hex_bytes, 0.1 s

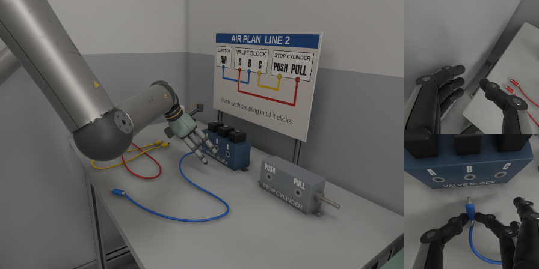R -12 367 868, 46 85 25, 54 -5 -84, 7, tips 0 -13 144, 23 76 146, 0 12 146, -23 76 146. L -507 219 1185, 25 77 59, 92 1 -39, 24, tips 0 22 145, 23 -20 147, 0 -20 147, -23 -20 147. Base. Camera 431, 1 34 94, 100 -2 0

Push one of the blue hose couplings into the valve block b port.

800800800800800800FFF8007F380D80080080080080D80D800800800800800800800800800CD6800800800800800800800800800800800800800800800
